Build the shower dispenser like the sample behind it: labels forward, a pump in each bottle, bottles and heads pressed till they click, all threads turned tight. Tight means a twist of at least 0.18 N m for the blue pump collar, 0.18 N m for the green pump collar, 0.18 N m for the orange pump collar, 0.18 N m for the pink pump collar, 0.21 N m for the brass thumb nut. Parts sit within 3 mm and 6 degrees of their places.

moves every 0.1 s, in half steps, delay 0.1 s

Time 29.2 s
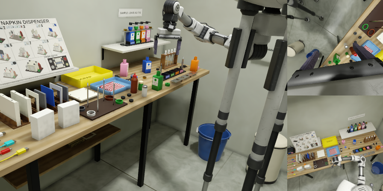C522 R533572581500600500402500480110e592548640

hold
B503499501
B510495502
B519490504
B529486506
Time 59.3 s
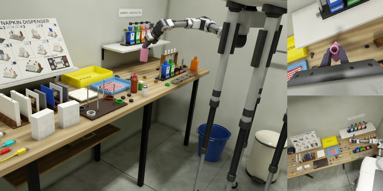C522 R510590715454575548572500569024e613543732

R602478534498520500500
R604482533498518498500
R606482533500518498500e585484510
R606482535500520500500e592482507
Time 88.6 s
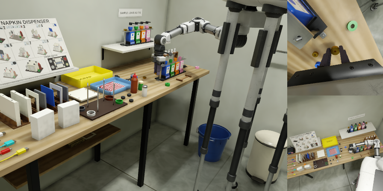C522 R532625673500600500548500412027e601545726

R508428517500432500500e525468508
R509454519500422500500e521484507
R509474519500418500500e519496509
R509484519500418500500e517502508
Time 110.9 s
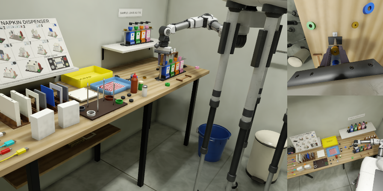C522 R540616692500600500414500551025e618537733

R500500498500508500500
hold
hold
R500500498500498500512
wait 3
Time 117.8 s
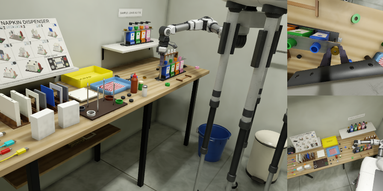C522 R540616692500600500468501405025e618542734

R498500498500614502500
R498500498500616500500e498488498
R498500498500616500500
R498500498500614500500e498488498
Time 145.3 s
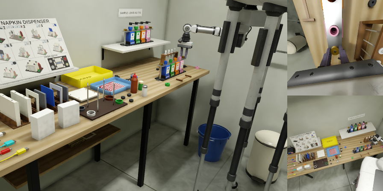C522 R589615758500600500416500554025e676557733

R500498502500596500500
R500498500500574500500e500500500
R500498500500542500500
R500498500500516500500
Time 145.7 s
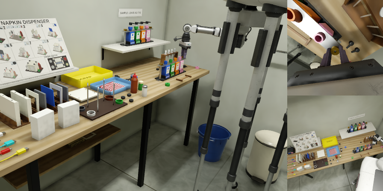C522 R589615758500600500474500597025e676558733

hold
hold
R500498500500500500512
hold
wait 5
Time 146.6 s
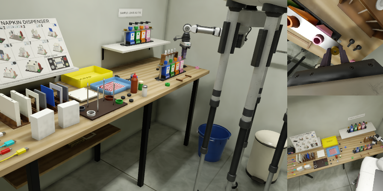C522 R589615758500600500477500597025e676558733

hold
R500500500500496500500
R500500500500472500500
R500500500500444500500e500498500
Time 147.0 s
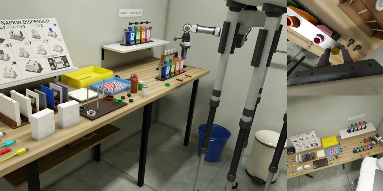C522 R589615758500600500476500597037e676558733

R500500500500416500500
R500500500500396500500e502490500
R500500500500388500500
R502500500500386500500e500498500
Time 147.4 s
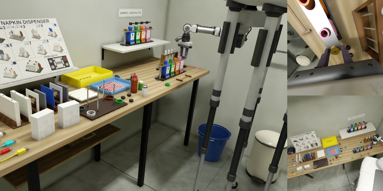C522 R589615758500600500421500562037e676557733

R500500500500384500500
R500500500500384500500e500496500
R500500500500386500500
R500500500500386500500e500494500
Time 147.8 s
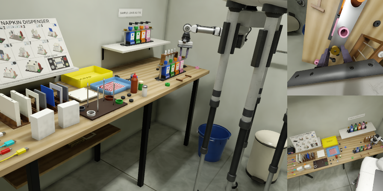C522 R589615758500600500400500493037e676557733

R500500500500386500500
R500500500500386500500e502490500
R500502500500386500500
R500500500500384500500e500496500
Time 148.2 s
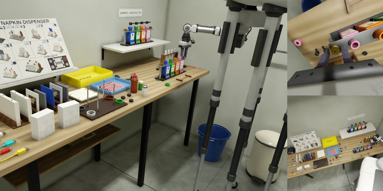C522 R589615758500600500437500422037e676556733

R500498500500384500500
R500500500502386500500e500496500
R500502500502386500500
R500500500500386500500e500498500
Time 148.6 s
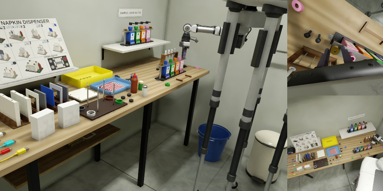C522 R589615758500600500526500403037e676555733

R500500500500386500500
R500500500500386500500e502492500
R500500500500384500500
R500498500500384500500e500496500
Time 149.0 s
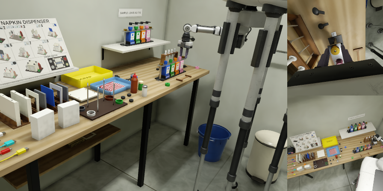C522 R589615758500600500584500445037e676555733

R500498500500386500500
R500500500502386500500e500498500
R500502500502386500500
R500500500500388500500e500494502
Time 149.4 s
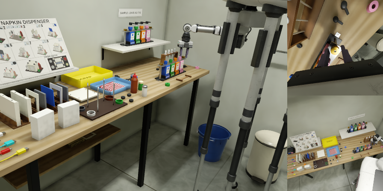C522 R589615758500600500597500525037e676555733

R500500500500404500500
R500500500500426500500
R500500500500458500500
R500500500500484500500
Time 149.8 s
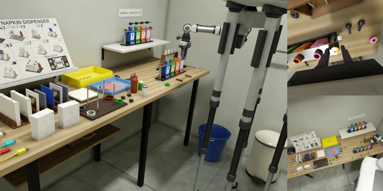C522 R589615758500600500558500581037e676554733

hold
hold
R500500500500500500463
hold
hold
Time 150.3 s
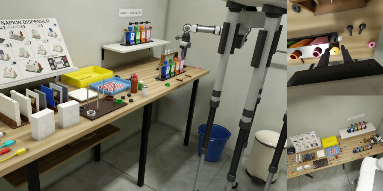C522 R589615758500600500552500585037e676555733

hold
hold
hold
R500500500500506500500
R500500500500528500500
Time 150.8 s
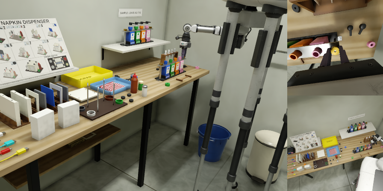C522 R589615758500600500552500585025e676555733

R500500500500556500500e500494502
R500500500500584500500
R500500500500604500500
R500500500500612500500e500498502
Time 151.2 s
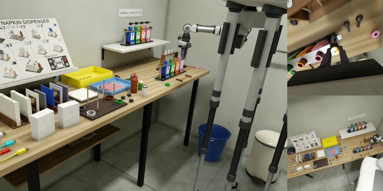C522 R589615758500600500580500561025e676554733

R500500500500614500500
R500500500500614500500
R500500500500616500500e500502500
R500500500500616500500
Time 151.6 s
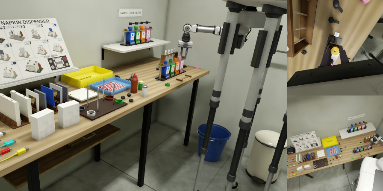C522 R589615758500600500596500473025e676555733

R500500500500614500500e500500500
R500500500500614502500
R500500500500614502500e500498500
R500500500500616500500
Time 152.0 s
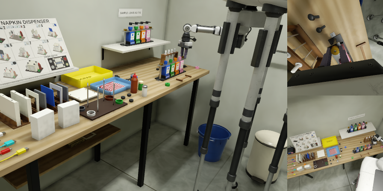C522 R589615758500600500554500416025e676555733

R500500500500616500500e500502500
R500500500500614500500
R500500500500614500500e500502500
R500500500500616502500
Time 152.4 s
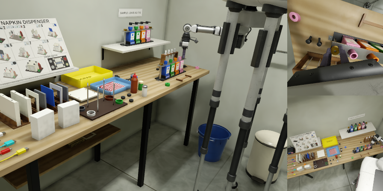C522 R589615758501600500474501404025e676556733

R500500500500616502500e500496500
R500500502500614500500
R500500502500614500500
R500500502500614502500e500504500
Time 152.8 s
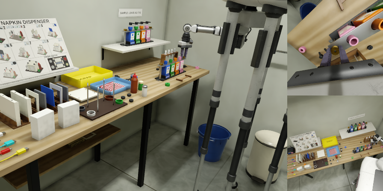C522 R589615758501600500411501455025e676556733

R500500502500616502500
R500500502500616502500
R500500502500614502500e498506500
R500500502500614502500
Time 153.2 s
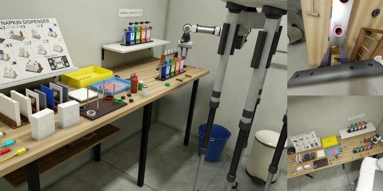C522 R589615758501600500411500545025e676557733

R500500502500612502500e504500499
R500500502500598500500
R500500500500576500500
R500500500500542500500
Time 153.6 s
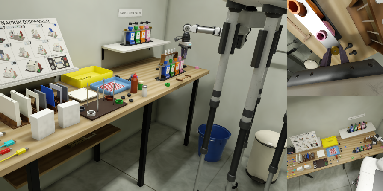C522 R589615758500600500459500591025e676558733

R500500500500516500500
hold
hold
R500500500500498500512
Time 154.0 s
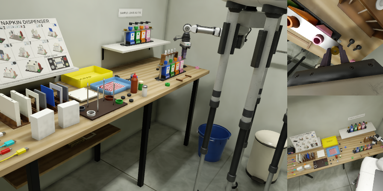C522 R589615758500600500477500597025e676558733

hold
hold
hold
R500500500500496500500
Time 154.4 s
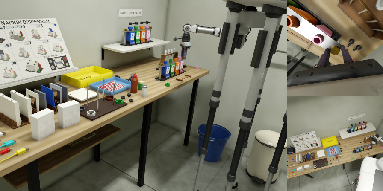C522 R589615758500600500477500597037e676558733

R500500500500472500500
R500500500500444500500e500496500
R500500500500416500500
R500500500500396500500e500492500
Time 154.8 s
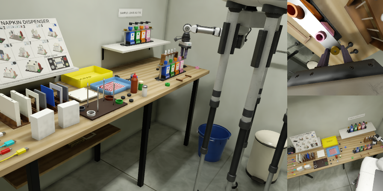C522 R589615758500600500443500582037e676558733

R500500500500386500500
R500500500500384500500e500494500
R500500500500384500500
R500500502500384500500e502490500
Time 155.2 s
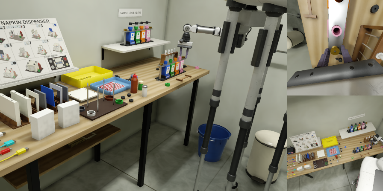C522 R589615758500600500401500513037e676557733

R500500500500384500500
R500500500500384500500e500498500
R500498500500384500500
R500500500500384500500e500496500
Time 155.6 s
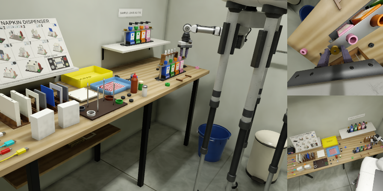C522 R589615759500600500424500435037e676556733

R500502500500384500500
R500500500500384500500e500496500
R500500500500384500500
R500500500500384500500e502490500
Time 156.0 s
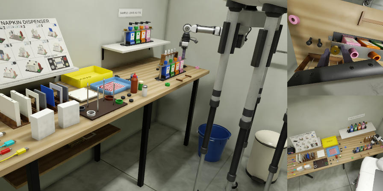C522 R589615759500600500488500401037e676556733

R500502500500384500500
R500500500502384500500e504496499
R500498500500384500500
R500500500500384500500e500498500
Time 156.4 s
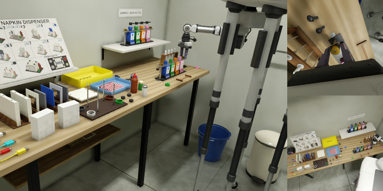C522 R589615759500600500566500425037e676555733

R500500500500384500500
R500500500502388500500e500496500
R500500500500404500500
R500500500500424500500
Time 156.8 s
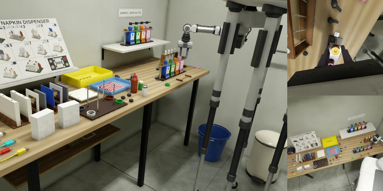C522 R589615758500600500600500497037e676555733

R500500500500456500500
hold
hold
hold
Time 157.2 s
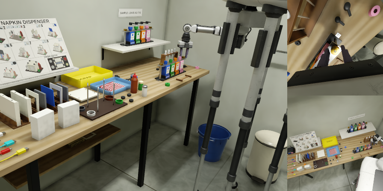C522 R589615758500600500597500523037e676555733

R500500500500500500463
hold
hold
hold
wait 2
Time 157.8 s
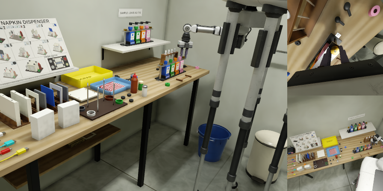C522 R589615758500600500597500524025e676555733

R500500500500516500500e500496500
R500500500500542500500
R500500500500572500500e502494500
R500500500500596500500
